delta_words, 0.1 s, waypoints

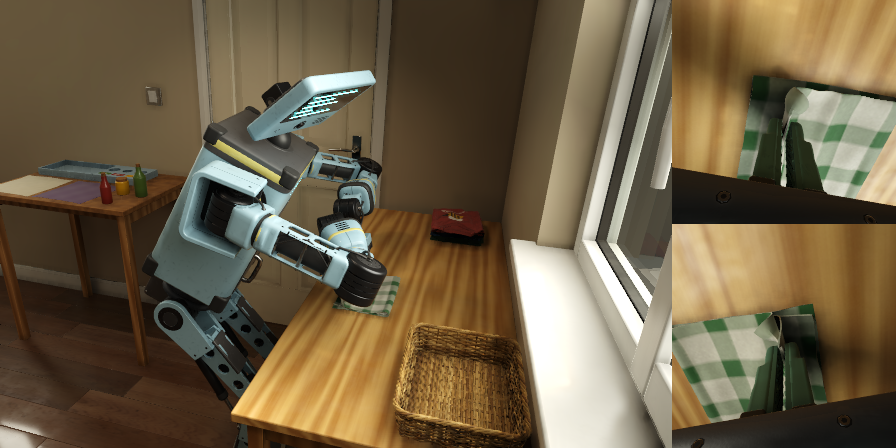R 46 704 1238, 21 98 -5, -95 21 25, 5. L 90 704 1381, 19 98 -6, 94 -20 -26, 6. Base. Camera 1508, 1 37 93, 100 -3 0

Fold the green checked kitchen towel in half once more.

R left 1 down 3 tipaway 0 close 5 L left 2 down 4 tipleft 1 open 1 B500500500
